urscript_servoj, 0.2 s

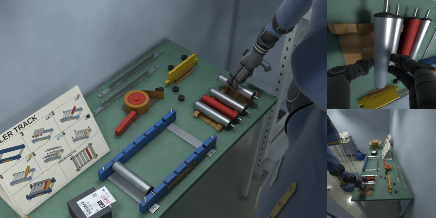R joints 20 105 -96 89 10 29 36, 264 -914 87, 39 23 -89, 45 80 41, 30, tips 0 -27 175, 15 27 177, -15 26 177. Torso joints 889. Base. Camera 281 603 1460, 14 -68 -72, -98 -20 1
servoj([0.3481, 1.8389, -1.6747, 1.5544, 0.1823, 0.5103, 0.6292])
rq_move(204)
set_thumb([0.000, -0.027, 0.175])
set_index([0.015, 0.027, 0.177])
set_middle([-0.015, 0.026, 0.177])
set_torso([0.889])
set_base([0.000, 0.000, 0.0000])

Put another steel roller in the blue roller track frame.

servoj([0.3404, 1.9102, -1.6082, 1.6569, 0.1203, 0.4848, 0.6233])
rq_move(229)
set_thumb([0.000, -0.001, 0.164])
set_index([0.015, 0.004, 0.169])
set_middle([-0.015, 0.005, 0.170])
set_base([0.000, 0.000, 0.0002])
